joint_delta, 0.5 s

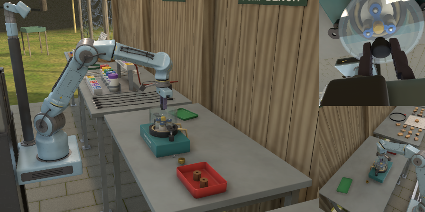R joints 38 29 28 81 -40 87 -35, 563 -189 191, -1 -1 -100, 1 -100 1, 27. Torso joints 394. Base. Camera 103 -1548 671, 30 90 -32, 95 -32 -1

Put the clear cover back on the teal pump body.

R499505499508503484509490 B500500500
